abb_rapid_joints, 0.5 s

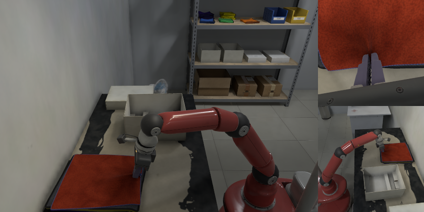R joints -15 28 8 54 -8 81 14, 644 191 797, 29 4 -96, 12 -99 0, 4. Torso joints 177. Camera 541 810 1453, 2 -86 -51, -100 -2 -1
MoveAbsJ [-14.9,28.2,7.9,54.3,-7.8,81.1,14.4], vmax, fine, tool0;
g_MoveTo 3.9;
Set_torso [176.7];

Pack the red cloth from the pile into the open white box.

MoveAbsJ [-15.8,31.4,7.8,42.1,-8.1,90.2,13.6], vmax, fine, tool0;
g_MoveTo 5.1;
